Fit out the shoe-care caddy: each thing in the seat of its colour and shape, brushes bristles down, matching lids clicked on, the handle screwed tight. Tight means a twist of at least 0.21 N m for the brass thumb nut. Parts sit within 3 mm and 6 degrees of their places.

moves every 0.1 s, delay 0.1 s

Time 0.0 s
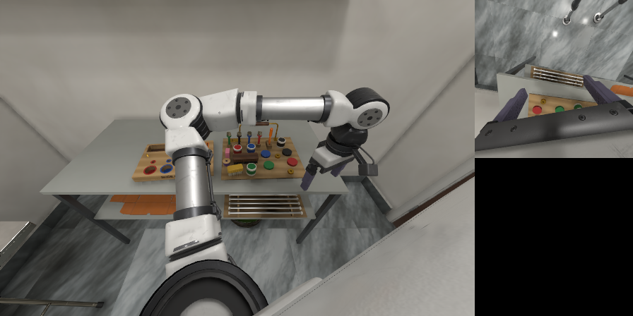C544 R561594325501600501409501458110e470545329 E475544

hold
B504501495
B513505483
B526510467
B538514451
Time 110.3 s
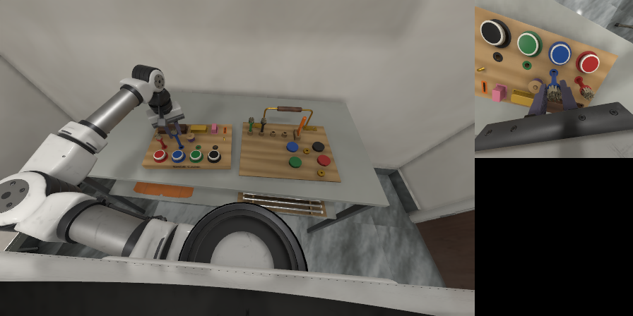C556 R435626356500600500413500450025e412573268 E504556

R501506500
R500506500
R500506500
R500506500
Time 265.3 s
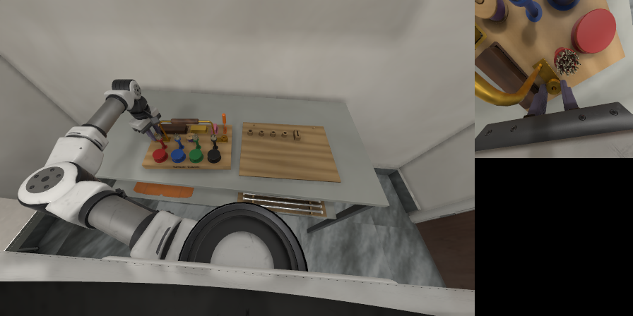C556 R406641367500600500454501411026e415579277 E504556

R501500500500507500500
R500500500500478500500
R500500500500458500500
R500500499500447499500
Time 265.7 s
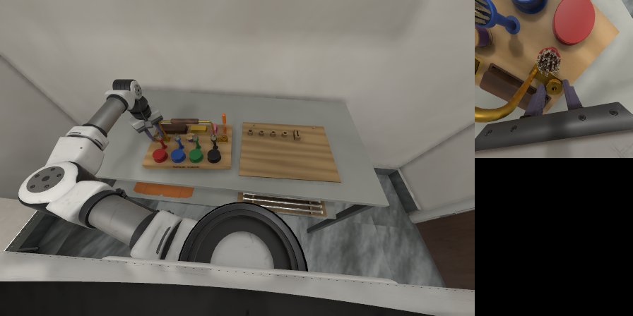C556 R406641367500600500440500420034e415579277 E504556

R500500500500445499500
R500500500500445500500
R500500500500445500500
R500500500499445500500
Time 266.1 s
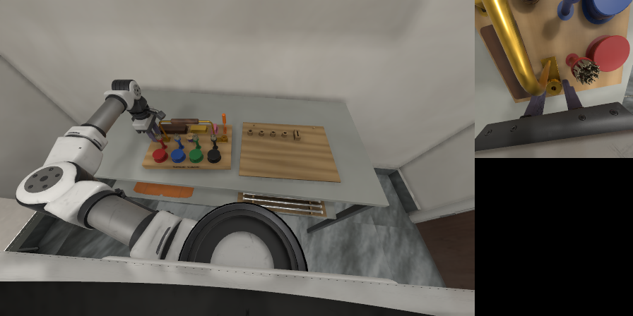C556 R406641367501600501510501401034e415578277 E504556

R500500500499449500487
R500500500500469500500
R500500500500493500500
R500500499500521500500
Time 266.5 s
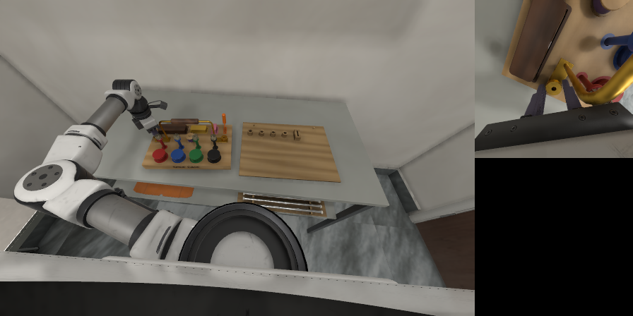C556 R406641367500600501568500427027e415577277 E504556

R500500500500542500500
R500500500500553500500
R500499500501555500500
R500499500501555500500
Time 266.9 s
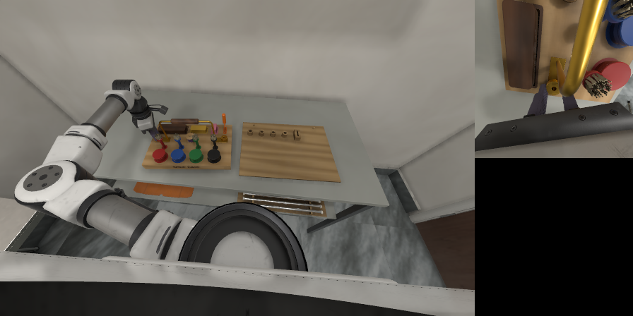C556 R406641367500600501528500404026e415578277 E504556

R500499500501555500500
R500499500501555500500
R500499500501552500500
R500499500501534500500
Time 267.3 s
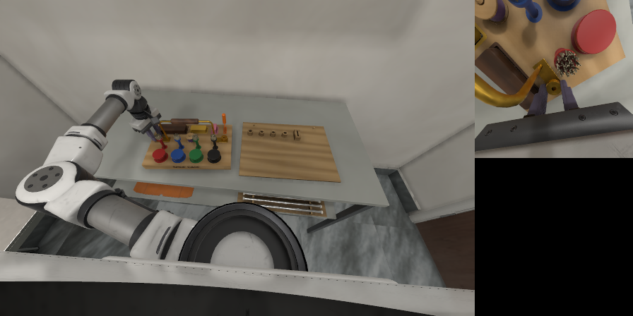C556 R406641367501600500454501411026e415578277 E504556

R500499500501514500500
hold
hold
hold
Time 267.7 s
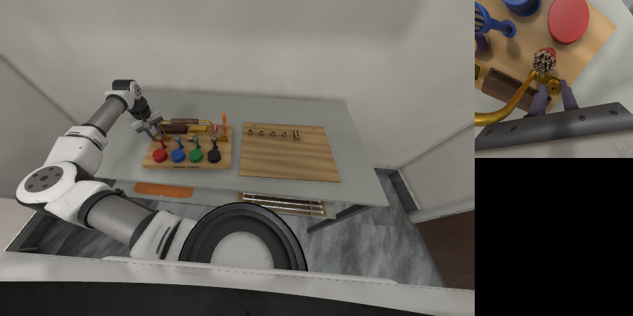C556 R406641367500600500429501429026e415578277 E504556

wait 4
R500499500500498500510
R500499500500493500508
R500499500500476500500
R500499500500458500500
R500499500500447500500
